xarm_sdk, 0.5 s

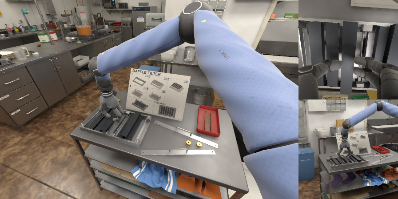R 774 121 57, 0 0 -100, -47 -89 0, 28, tips 0 -27 159, 15 23 160, -15 23 160. Head -9 35. Camera 145 -16 634, 80 -12 -58, -15 -99 0
arm.set_servo_cartesian([774.0, 120.6, 56.9, 180.0, 0.1, -27.7])
arm.set_gripper_position(156)
arm.move_thumb(0.0, -27.2, 158.8)
arm.move_index(15.2, 23.4, 160.2)
arm.move_middle(-15.2, 23.3, 160.2)
head.move(-8.8, 35.4)

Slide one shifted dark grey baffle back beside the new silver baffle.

arm.set_servo_cartesian([774.2, 118.8, 44.9, 180.0, 0.1, -27.7])
arm.set_gripper_position(75)
arm.move_thumb(0.0, -21.2, 155.8)
arm.move_index(15.2, 18.6, 158.1)
arm.move_middle(-15.2, 18.5, 158.2)
